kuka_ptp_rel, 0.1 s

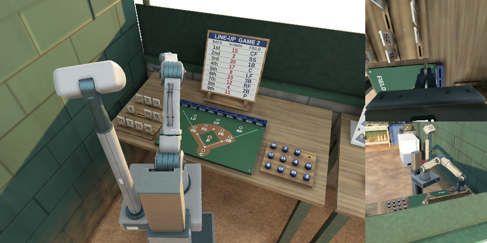R joints 3 45 14 75 -11 62 -56, 674 55 959, 0 0 -100, 93 -37 0, 5. Torso joints 525. Base. Camera -600 -130 1990, 70 7 -71, 4 -100 -5

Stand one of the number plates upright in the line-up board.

PTP_REL {A1 1.70, A2 1.41, A3 -0.17, A4 -1.73, A5 -0.09, A6 0.31, A7 -2.09}
GRIP(0.0)
